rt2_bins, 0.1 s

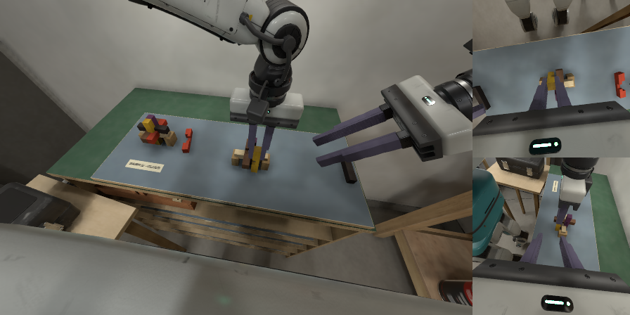R 377 -133 183, 0 71 -71, 100 0 0, 45. L 407 -3 109, 0 0 -100, 2 100 0, 19. Base. Head 9 53. Camera 143 11 435, 59 9 -80, 15 -99 0

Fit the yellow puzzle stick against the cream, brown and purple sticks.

0 128 128 128 128 128 128 164 129 129 127 128 128 128 255 128 128 128 128 128
